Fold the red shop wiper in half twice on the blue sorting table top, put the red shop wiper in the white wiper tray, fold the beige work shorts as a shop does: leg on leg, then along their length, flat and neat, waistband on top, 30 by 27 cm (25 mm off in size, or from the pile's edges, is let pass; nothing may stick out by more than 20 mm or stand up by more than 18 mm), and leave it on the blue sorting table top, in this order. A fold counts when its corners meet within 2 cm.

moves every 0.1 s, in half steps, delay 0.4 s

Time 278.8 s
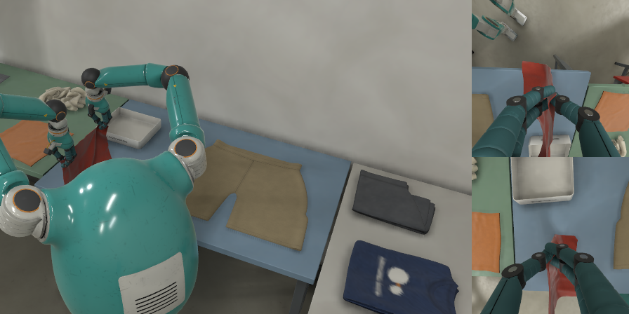C537 R398772647501597526594508466000t500496646i512500646m488504648e470702618 L376778596497599516406492534000t500505646i512499647m488497648e340689530

R525474493 L519482497
R525474493 L520482497
R524474494 L520482497
R522474494 L519482495
R522474494 L519482495
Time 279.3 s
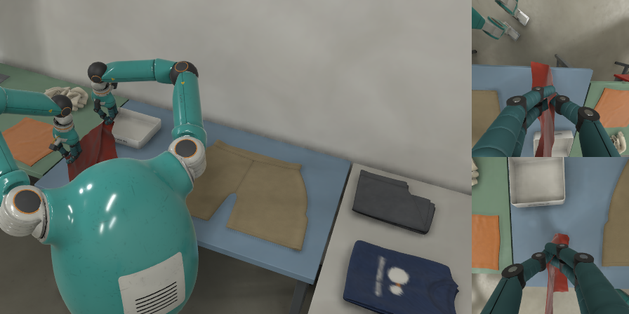C537 R404765645501597526594508466000t500496646i512500646m488504648e478698617 L382773595497599516406492534000t500505646i512499647m488497648e343686530

R523474492 L519482497
R520478493e521482491 L516484498
R517480494 L514486497
R514482497 L513488499
R512488496 L512492498
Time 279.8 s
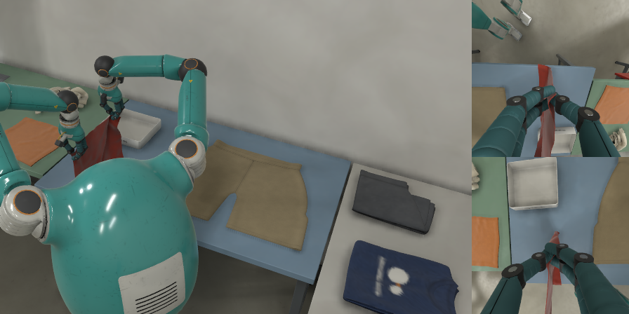C537 R411758643501597526594508466000t500496646i512500646m488504648e484694616 L387768593497599516406492534000t500505646i512499647m488497648e345683530

R510488497 L507492499
R507492499 L504494500
R503496499
hold
L500500500
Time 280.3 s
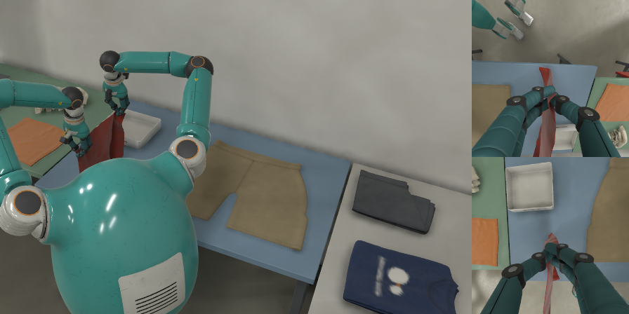C537 R415753642501597526594508466000t500496646i512500646m488504648e488692615 L391764593497599516406492534000t500505646i512499647m488497648e347681530

hold
hold
hold
hold
hold
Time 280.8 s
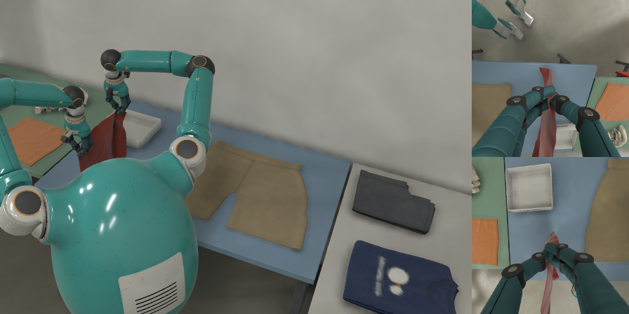C537 R416752642501597526594508466000t500496646i512500646m488504648e489691615 L391764593497599516406492534000t500505646i512499647m488497648e348681530

hold
hold
hold
hold
hold
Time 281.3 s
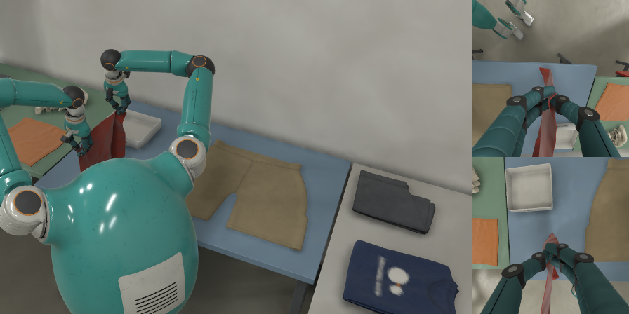C537 R416752642501597526594508466000t500496646i512500646m488504648e489691615 L391764593497599516406492534000t500505646i512499647m488497648e348681530

hold
hold
hold
hold
hold
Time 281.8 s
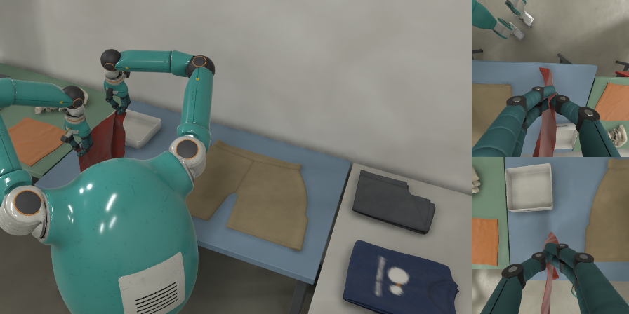C537 R416752642501597526594508466000t500496646i512500646m488504648e489691615 L391764593497599516406492534000t500505646i512499647m488497648e348681530

hold
R500504500
R499510502
R497516503
R496518505501500503500 L498500499
R494520504 L496500500499500502500
R491520505 L494500500
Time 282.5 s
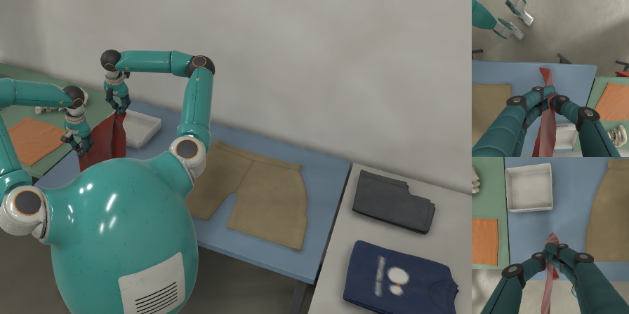C537 R416754642501597526594508466000t500496646i512500646m488504648e489692615 L391764593497599516406492534000t500505646i512499647m488497648e348681530

R488518508 L491502501
R484512509500502500500 L487502501
R480508507 L484502502
R475506507 L480502503
R470506505 L477502504
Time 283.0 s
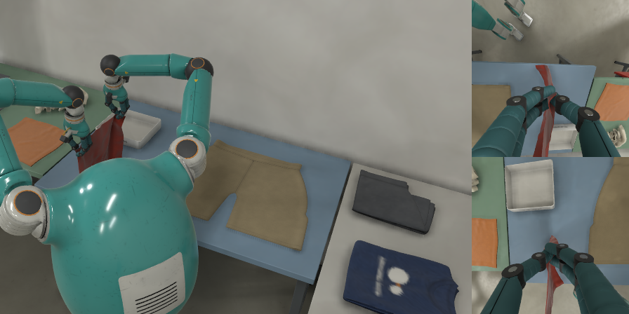C537 R414758643500597526594509466000t500496646i512500646m488504648e487694616 L390764593497599516406491534000t500505646i512499647m488497648e347681529

R468504504 L475502503
R470504505 L474504505
R470506505 L476504506
R471508508 L478502506
R473508508 L478502506
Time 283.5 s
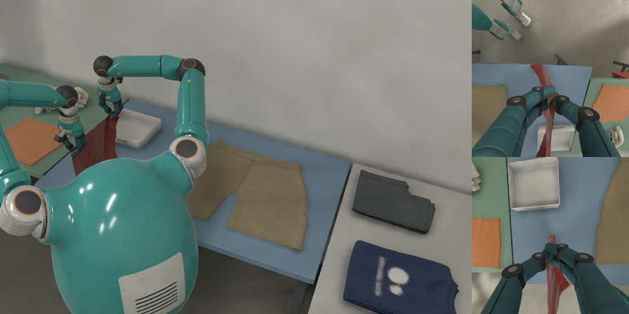C537 R406760645500597526593509465000t500496646i512500646m488504648e479696616 L384765594497599516406491534000t500505646i512499647m488497648e344682528

R475508507 L479504504
R476508506 L479506504
R480506507 L483504506
R483506504 L485502505
R488504504 L488502502
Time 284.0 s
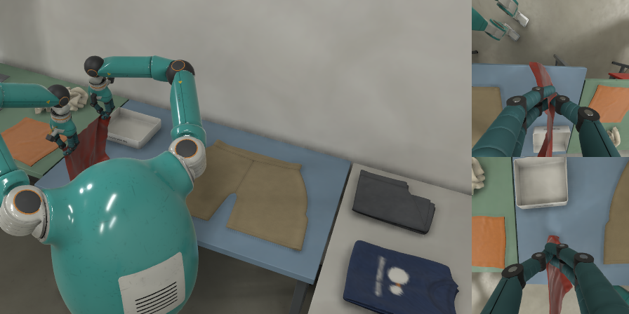C537 R398762647500597526593509465000t500496646i512500646m488504648e471698616 L377766595497599516406491534000t500505646i512499647m488497648e341684527

R492504503 L493502501
hold
hold
L500500500
hold
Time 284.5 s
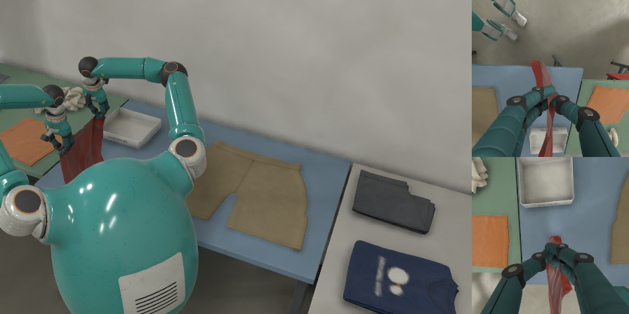C537 R394764648500597526593509465000t500496646i512500646m488504648e467700616 L374766596497599516406491534000t500505646i512499647m488497648e339685526

hold
hold
hold
hold
hold
R498500499
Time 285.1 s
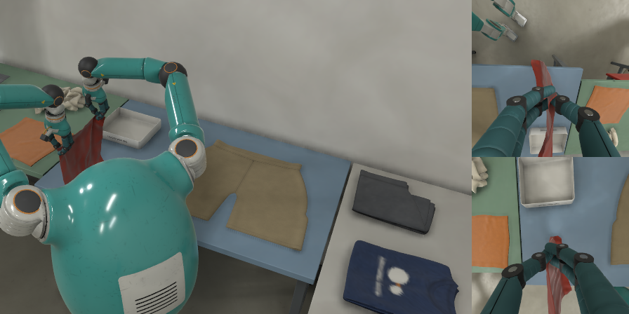C537 R394764648500597526593509465000t500496646i512500646m488504648e467700616 L374766596497599516406491534000t500505646i512499647m488497648e339685526

R495502502 L497504501502500501500
R492504503501500503500 L494506504501500503500
R489508506 L489510506501500503500
R486510507500498504500 L486512507503500503500
R481514510501498507500 L484514509502500505500
R478516511503500508500 L483516510501500507500
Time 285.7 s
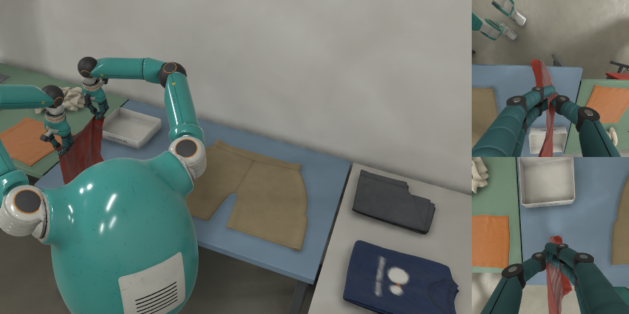C537 R393764649500596526593510465000t500496646i512500646m488504648e466700616 L373767597496599516407490534000t500505646i512499647m488497648e339686526

R478520511504500506500 L480520511503500508500
R478520513501500507500 L478520513503500508500
R476520512503500508500 L478520511503500508500
R476520512503500508500 L478522511503500508500
R477520510503498508500 L478522511503500508500
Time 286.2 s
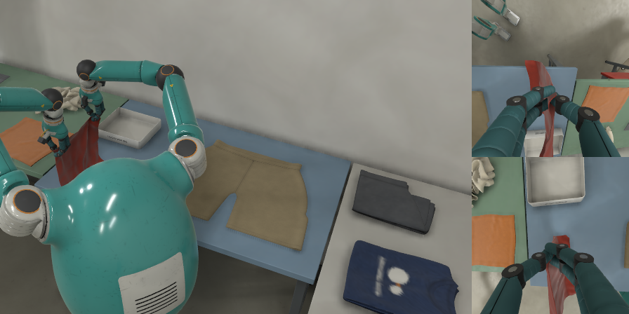C537 R388768651494596528593515466000t500496646i512500646m488504648e463703616 L368771599490598518407484534000t500505646i512499647m488497648e339687528

R477520510503498508500 L478522511504500506500
R478522511503500508500 L478522511503500508500
R478522511503500508500 L478522511503500508500
R477522510503500508500 L480522511503500508500
R477522508501500507500 L479522509503500508500
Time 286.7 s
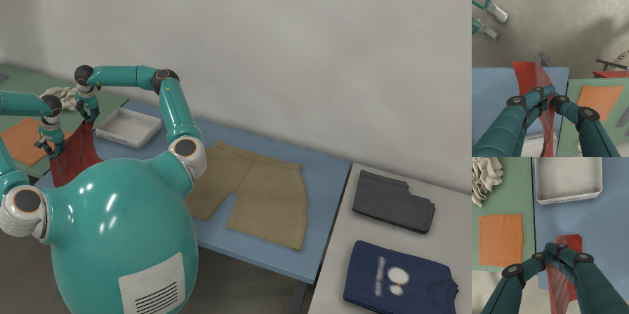C537 R381774654487594530592523467000t500496646i512500646m488504648e460708616 L362777602484596521409477534000t500505646i512499647m488497648e340690530

R479522509501500507500 L480522507502500505500
R479520509503500508500 L482520508502500505500
R484520509504500506500 L484518507502500505500
R489516506502500505500 L487516506502500505500
R490510503 L490512504502500505500
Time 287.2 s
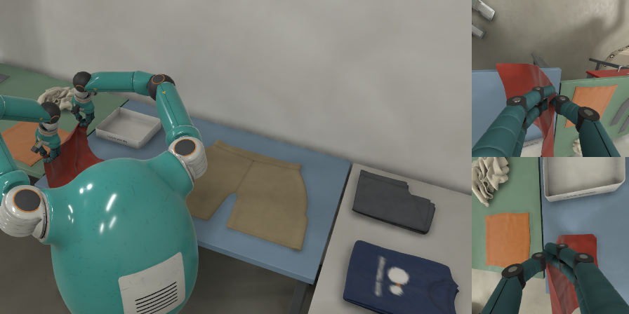C537 R375780657481593532590530467000t500496646i512500646m488504648e456713616 L356783605477595523410470533000t500505646i512499647m488497648e340693532

R492508503501500503500 L492508503
hold
R500502500
hold
hold
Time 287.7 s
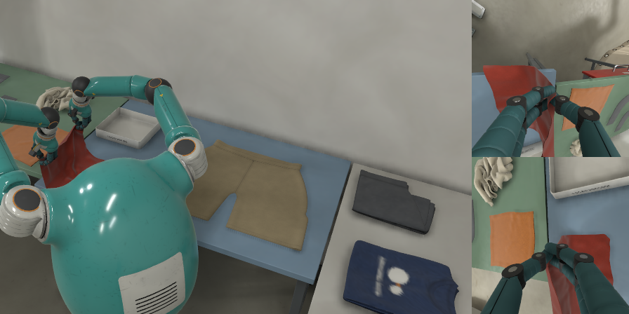C537 R372784659477591534588534468000t500496646i512500646m488504648e455716616 L353787607473593525412466533000t500505646i512499647m488497648e340695533

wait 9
R496502500 L496504499
R494506500 L494506498
R493510497 L492510499
R490512498 L490512498e502500501
R490514498 L491514496
R493516497 L493514497
